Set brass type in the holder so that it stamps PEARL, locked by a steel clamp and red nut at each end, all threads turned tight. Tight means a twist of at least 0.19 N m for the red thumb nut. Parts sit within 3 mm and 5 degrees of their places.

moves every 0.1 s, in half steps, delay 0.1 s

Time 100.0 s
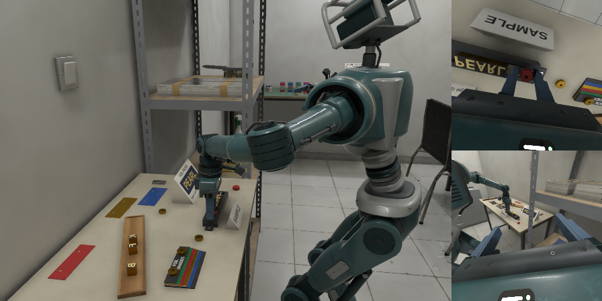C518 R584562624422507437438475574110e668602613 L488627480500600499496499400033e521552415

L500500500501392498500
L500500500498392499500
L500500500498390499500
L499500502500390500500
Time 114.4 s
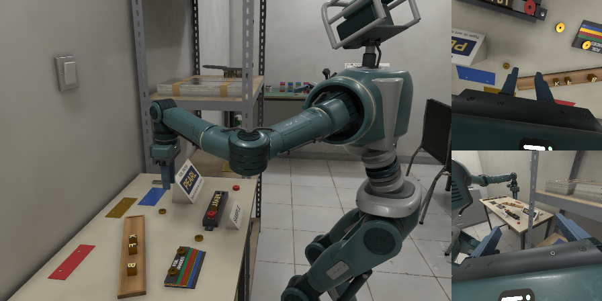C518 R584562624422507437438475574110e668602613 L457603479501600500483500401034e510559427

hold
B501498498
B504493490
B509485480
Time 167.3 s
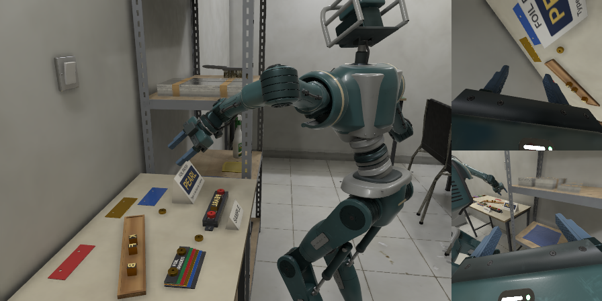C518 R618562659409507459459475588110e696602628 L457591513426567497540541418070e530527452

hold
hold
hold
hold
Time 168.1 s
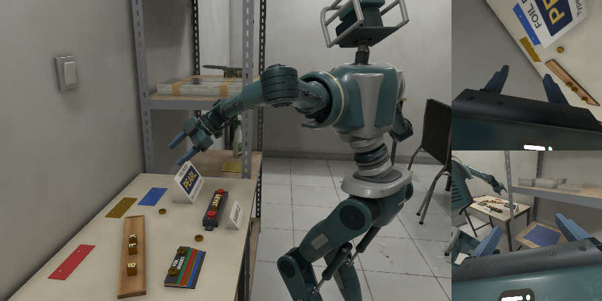C518 R618562659409507459459475588110e696602628 L457591513426567497540541418070e530527452

done
